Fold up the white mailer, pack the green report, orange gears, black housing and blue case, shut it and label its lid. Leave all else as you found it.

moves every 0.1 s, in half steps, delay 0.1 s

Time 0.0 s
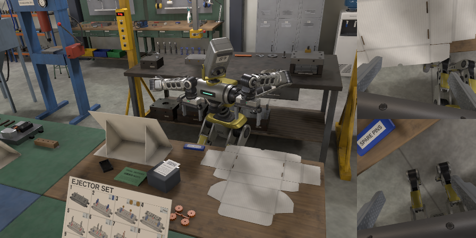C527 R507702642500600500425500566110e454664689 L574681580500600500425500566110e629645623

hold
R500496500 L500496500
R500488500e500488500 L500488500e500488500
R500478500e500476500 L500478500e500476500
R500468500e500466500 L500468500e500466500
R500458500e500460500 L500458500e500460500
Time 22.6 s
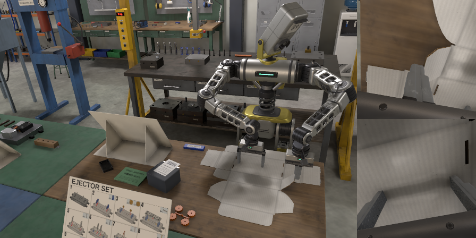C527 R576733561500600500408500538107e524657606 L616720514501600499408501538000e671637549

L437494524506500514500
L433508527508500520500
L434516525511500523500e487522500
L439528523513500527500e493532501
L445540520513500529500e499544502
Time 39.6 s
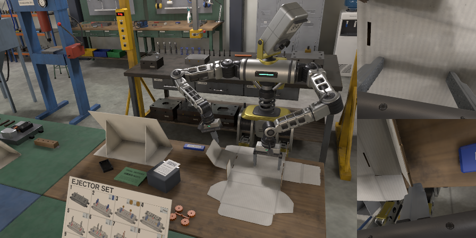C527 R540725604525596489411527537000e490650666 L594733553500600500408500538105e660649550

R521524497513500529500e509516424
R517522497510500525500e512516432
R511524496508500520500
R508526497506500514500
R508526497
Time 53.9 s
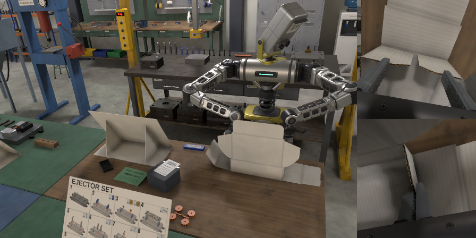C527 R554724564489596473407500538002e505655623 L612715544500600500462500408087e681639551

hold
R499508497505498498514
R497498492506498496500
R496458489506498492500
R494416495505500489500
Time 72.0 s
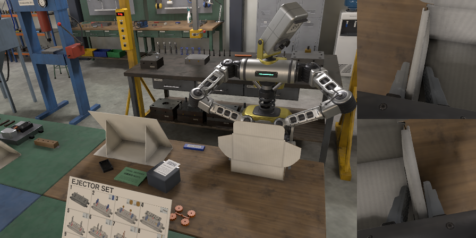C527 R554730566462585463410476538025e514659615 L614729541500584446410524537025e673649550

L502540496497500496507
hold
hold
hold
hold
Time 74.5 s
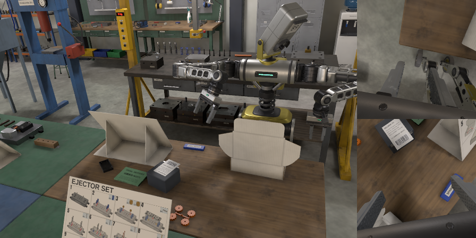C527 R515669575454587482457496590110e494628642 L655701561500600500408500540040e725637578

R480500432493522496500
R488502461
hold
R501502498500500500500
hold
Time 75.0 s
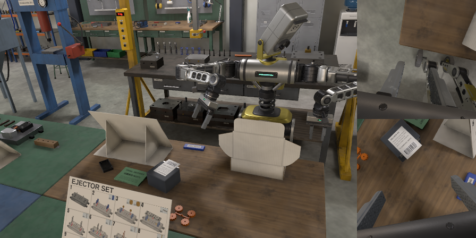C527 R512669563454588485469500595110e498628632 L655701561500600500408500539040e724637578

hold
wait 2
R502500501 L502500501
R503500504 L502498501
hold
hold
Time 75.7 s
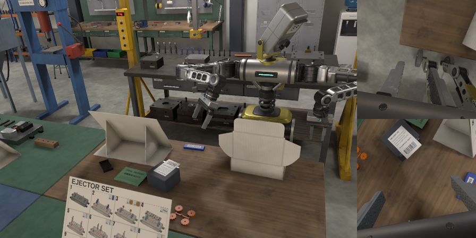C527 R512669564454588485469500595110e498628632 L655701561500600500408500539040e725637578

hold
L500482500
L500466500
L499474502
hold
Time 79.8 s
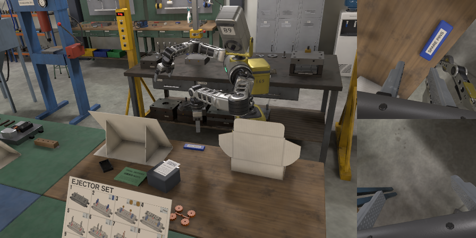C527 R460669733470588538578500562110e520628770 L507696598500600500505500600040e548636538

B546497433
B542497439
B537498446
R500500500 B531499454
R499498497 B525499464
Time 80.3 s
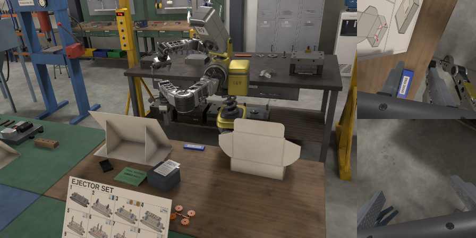C527 R457669766481588544591500541110e524628787 L469696623500600500530500595040e493636556

B518500474
L503500499 B511500484
R500498496 L502500496
hold
hold
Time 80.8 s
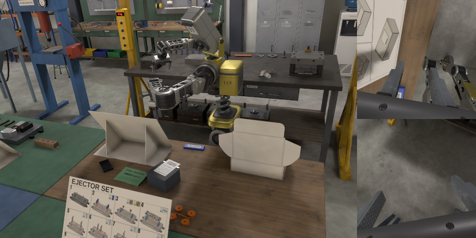C527 R457669777485588545595500533110e525628792 L457696634500600500538500593040e476636564

hold
R499502502
hold
hold
L499496497500496500506
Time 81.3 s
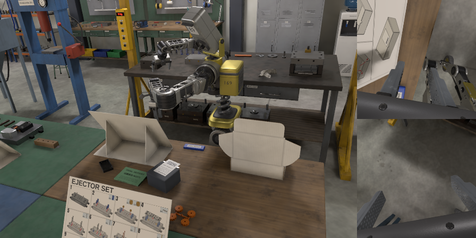C527 R457669777484588545595500533110e526628792 L457696634500600500538500593040e476636564

L492470485504478502500
L484442470509460504507
L483430462511452505500
L481430462509448504506
L480432463509448504500
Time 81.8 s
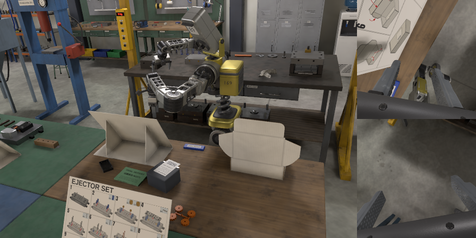C527 R457669777484588545595500533110e526628792 L453682626495600506503494600060e486638558

L480432463509450504507
L478434458508450506500
L476440454508450506506
L474448449509450504500
L470454443509450504507
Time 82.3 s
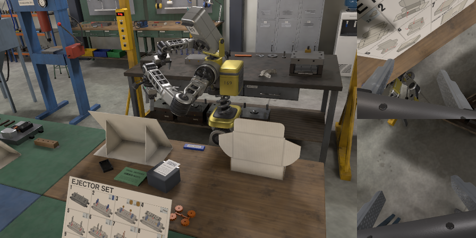C527 R457669777485588545595500533110e526628792 L448666616486598511461485591073e492639555

L467466437509450504500
L465478431509450504506
L464488428508450506500e526520493
L462496428508450506507e523522494
L461500429509450504500e518516496
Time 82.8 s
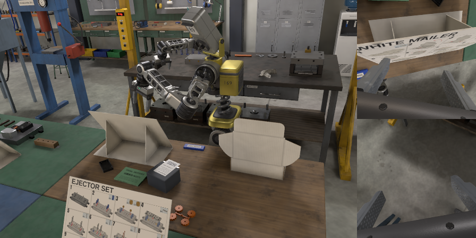C527 R457669777484588545595500533110e526628792 L438659595476596511422474557093e500644553

L463504430513450502506e518510496
L465512431513450500500e515508496
L466520434515452496506e513506497
L468534439518452496500e514512498
L472544444520452496505
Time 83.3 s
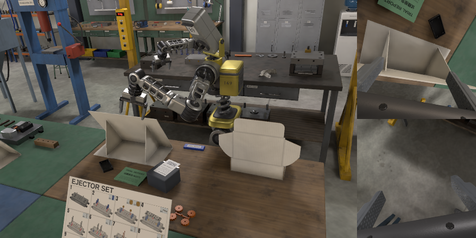C527 R457669777484588545595500533110e526627792 L428664576472595512405471511105e504647552

L477556453518454496500
L479564461518454496500
L483568467517452497500
L486570470517452497500
L487570473518452496500e512510499
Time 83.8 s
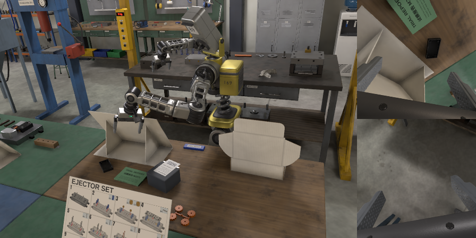C527 R457669777485588545595500533110e526627792 L423681566470594516410477463110e509649551

L487572473520452496500e509514500
L487572473520452496500e509510500
L487570473518454496500e502506501
L487568473518454496500
L486566475517456497500
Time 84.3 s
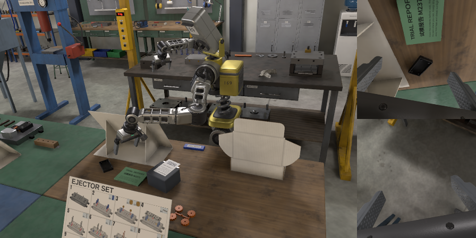C527 R457669777484588545595500533110e526628792 L419701558466592518436492424110e510651552

L489560477514460498500
L491548482513468497500
L496526489507482499500
L499508497
L500500500
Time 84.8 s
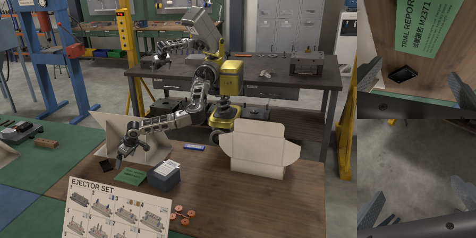C527 R457669777485588545595500533110e526628792 L417711554463591518455500410110e509651552

hold
L503504499
L515526496e509512500
L529552492e518518500
L530562490500500500500e520518501
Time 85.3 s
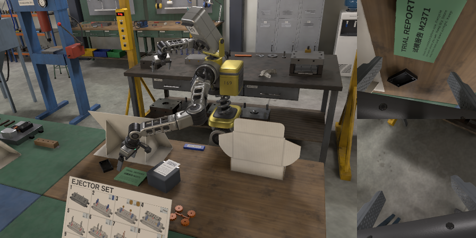C527 R457669777485588545595500533110e526628792 L420715554463591518455500411110e510652552

L521562493
L511552496
L505542498
L503534499
L500526500
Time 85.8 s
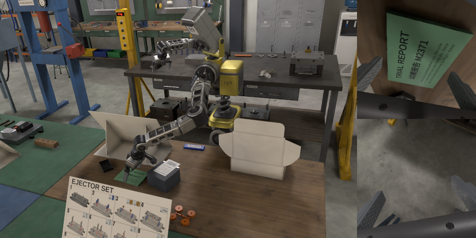C527 R457669777485588545595500533110e526628792 L424731552464591518455500411110e510654552

L498514499
hold
hold
L500498500500500500483
hold
hold
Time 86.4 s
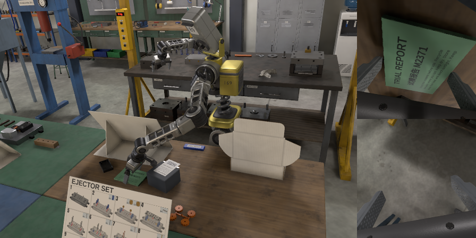C527 R457669777485588545595500533110e526628792 L424732552463591518455500411104e509654552

hold
L500496500
L500476500
L501454503e517498497
L502444501e517500497
L501448498e513496497
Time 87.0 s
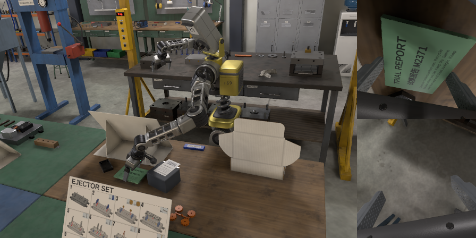C527 R457669777485588545595500533110e526628792 L424727552463591518455500411104e511654552

L500468500e505496498
Le504500500
hold
hold
hold
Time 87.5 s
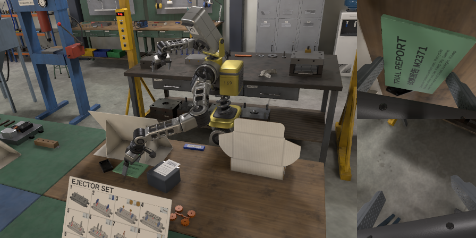C527 R457669777485588545595500533110e526628792 L424720552463591518455500411104e514654552

L500454513498500508500
L502410523495500515500e546502498
L506394528494500517500e545506500
L504396529496500518500e538504501
L502398528496500518500e529502501
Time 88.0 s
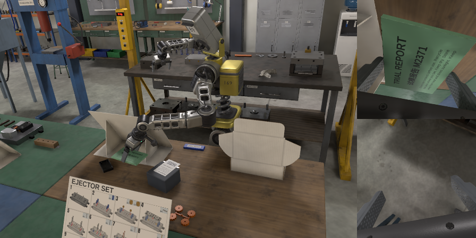C527 R457669777485588545595500533110e526628792 L424702557454587515456492411104e521654551

L504398529496500518500e521502502
L504398529496500518500e513502502
L502398528496500518500e502500501
L502398528494500517500e498500499
L504398529495502515500e487496498
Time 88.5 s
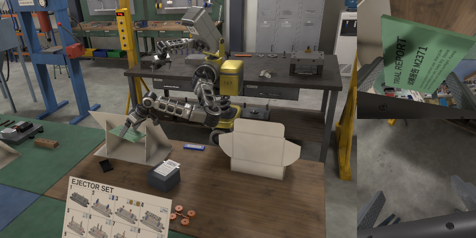C527 R457669777485588545595500533110e525628792 L425670565438578509459478411104e526654552

L505398531e469486496
L505402536503500499500e449474495
L504414551503500490500e433464496
L506426568505500485500e421460501
L511448586506500483500
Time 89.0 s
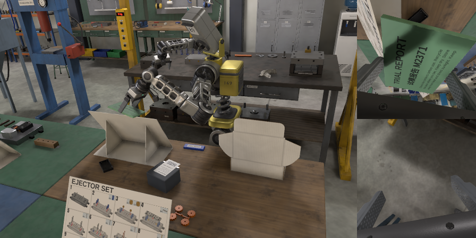C527 R457669777485588545595500533110e526628792 L427647576439579510458479412104e516649551

L514470598504500482500
L515488604505500480500
L514496606507500481500
L513500605506500483500
L512500602506500483500
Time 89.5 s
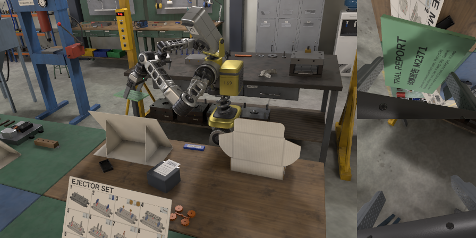C527 R457669777485588545595500533110e526628792 L430641603454587515456492410104e496639554

L513500591505500485500
L511500577504502487500
L507500544
L503500513
hold
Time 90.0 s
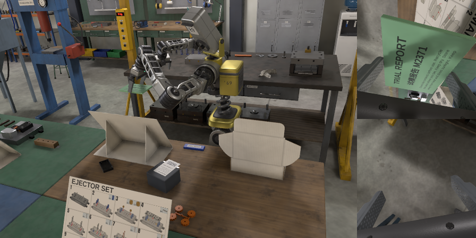C527 R457669777485588545595500533110e526628792 L433641623464591518455500411104e481633561

hold
hold
B499500505
B497500513
B494500523
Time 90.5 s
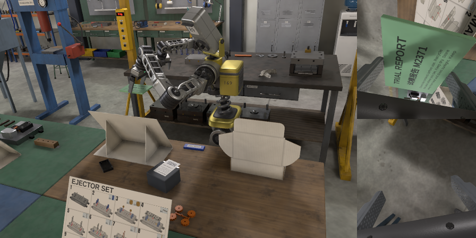C527 R456669776484588545594500534110e525628792 L434642621463591518456500410104e482633560

R499498497 B492500532
B490500541
L501498498500498500500 B488499549
B487499556
R501500498 L503498499 B485499562
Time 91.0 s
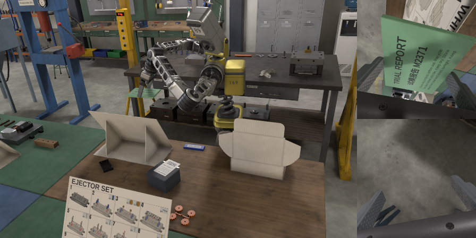C527 R445669756477588542587500549110e510628783 L450641599461591511473500404104e509633548

B484499567
B483499572
B482499576
R500500500 L500500500 B481499579
B481498580
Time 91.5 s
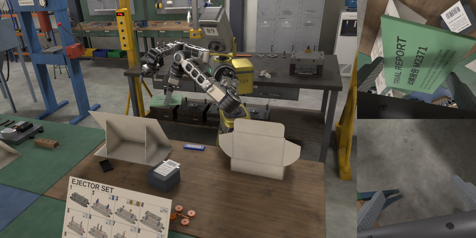C527 R435669720466588534570500572110e490628764 L483641571459591500501500400104e554633538

B481498580
B481499578
B482499576
B482499573
B483499569
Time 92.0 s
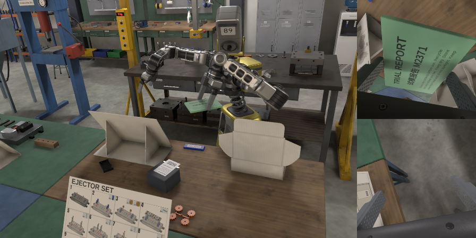C527 R436669681458588522546500589110e475628739 L526641553461591488530500405104e604633543

B485499564
B487499558
B488499551
R499500502 B490500542
B492500534
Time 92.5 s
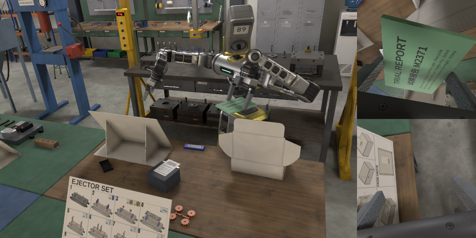C527 R443669656454588513527500596110e470628722 L556641548464591480548500412104e632633552

L497500501 B494500525
B496500516
R498500504 L497500501 B498500507
hold
hold
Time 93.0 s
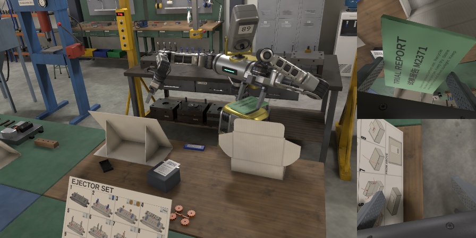C527 R446669648453588510521500598110e469628715 L567641548466591478554500416104e644633558

hold
hold
L505500545500514500500
L510500588500528500500
L514506603500532500500
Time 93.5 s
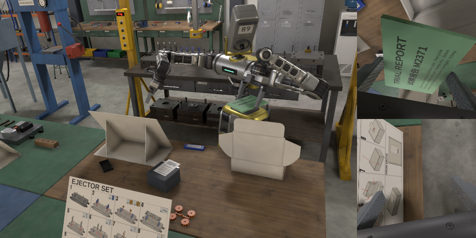C527 R446669649453588510521500598110e469628715 L567642557464591481545499411104e645633559

L517520596500534500500
L523548570502534501500
L529576541503534499500
L530590511503534499500
L528592485500534500500e572534567
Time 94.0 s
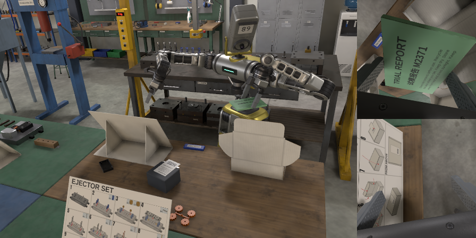C527 R446669649453588510521500598110e469628715 L573654573460591492518500402104e655637565

L527592473500532500500e561530562
L526592470500532500500
L527592469500532500500
L527592469499532502500
L525594472499532502500
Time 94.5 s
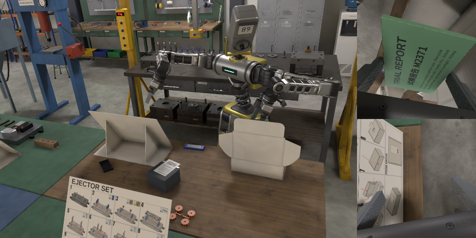C527 R446669649453588510521500598110e469628715 L580680566459591506487500401104e670643580

L524594474498532499500e502500505
L520596479498530499500e493500492
L515596483500526500500e487500485
L511598487500516500500
L506598492
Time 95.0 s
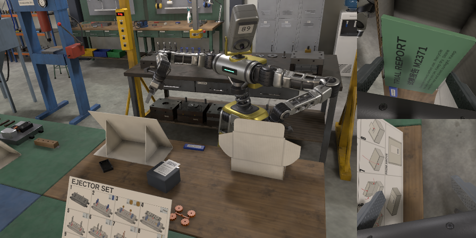C527 R446669648453588510521500598110e469627715 L585710559462591517460500408104e669642580

L504592496
L501578498
L502562501
L502548501
L500526500
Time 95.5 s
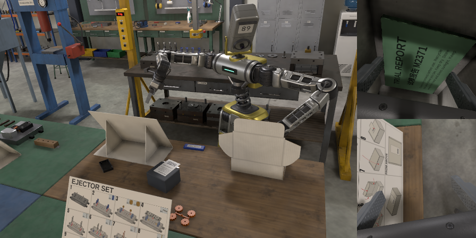C527 R446669649453588510521500598110e469627715 L586730559462591517460500408104e664641573

L500508500500500500510
hold
hold
hold
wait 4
L497498501
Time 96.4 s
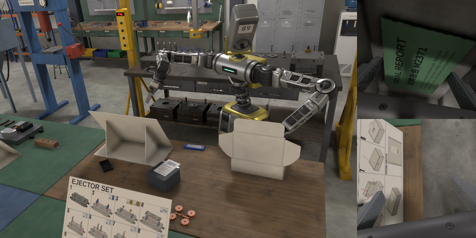C527 R446669649453588510521500598110e469627715 L586732559462591516460500408110e663641572

hold
hold
hold
L498456499
L497412496
L496402500495508497500e529504532
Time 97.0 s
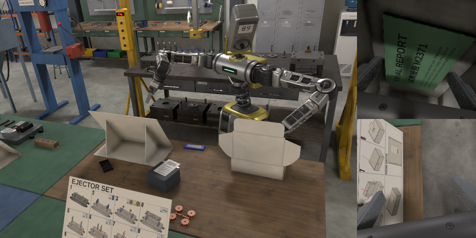C527 R446669648453588510521500598110e469627715 L585725559462591516460500408110e666641575

L492410503488520496500
L487420503482532496500
L486426506478540496500
L482432509476544495500
L479434510474544494500
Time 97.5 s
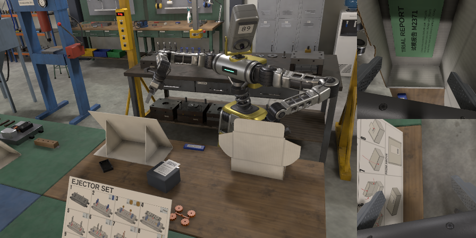C527 R446669649453588510521500598110e469627715 L583702560469594511438488423110e667641576

L478434513474544494500
L477436515474544494500
L474436516474544494500
L474438516476544495500
L474438516476544495500
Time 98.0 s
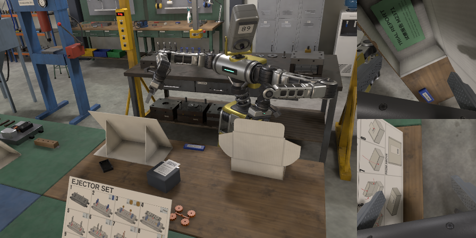C527 R446669649453588510521500598110e469627715 L576684564477597498411478460110e659640568

L473436513477544493500
L472434515482544491500
L472434515488546492500
L471432517496548491500
L472430515499548488500
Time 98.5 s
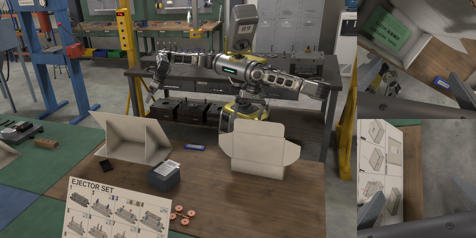C527 R446669649453588510521500598110e469627715 L569665568481598490402481505110e644635558

L471430508500550487500e435462474
L473436496500550487500
L485460468502548487500
L498488441502548487500
L508512430499548488500
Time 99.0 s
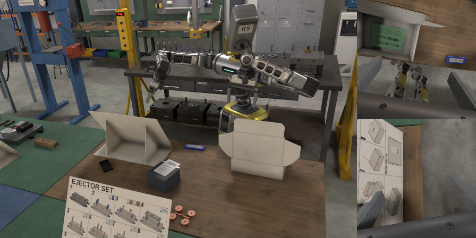C527 R446669649453588510521500598110e469627715 L563650565490600498414492550110e631628553

L513524433499548488500
L514528440499544488500
L512526450500536491500
L508516470500520496500
L503506490498506499500
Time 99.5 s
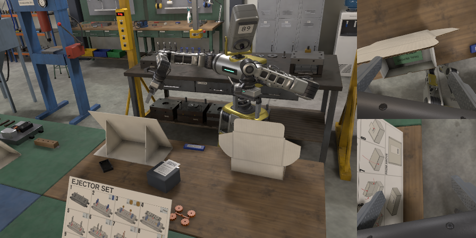C527 R446669649453588510521500598110e469627715 L566656550499600501437499578110e631631553

hold
hold
B501500499
B504500492
L500500500 B511500480
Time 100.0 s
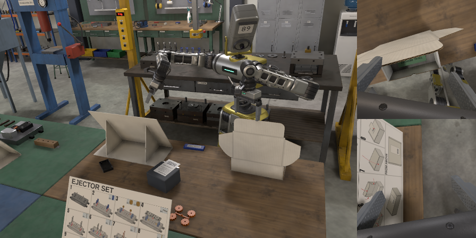C527 R446669649453588510521500598110e469627715 L566656548500600500440500580110e630631552

R497502501 B519499465
L494500499 B526499452
R496502503 B531498442
L497500501 B535498434
B537498429
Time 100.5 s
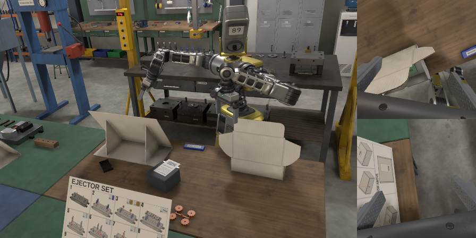C527 R433669666456588518537500593110e466628730 L533656547500600500454500589110e593631539

B538498428
L500500500500502500500 B537497430
B534497435
L501500503500500500500 B530498442
L502500501 B525499453
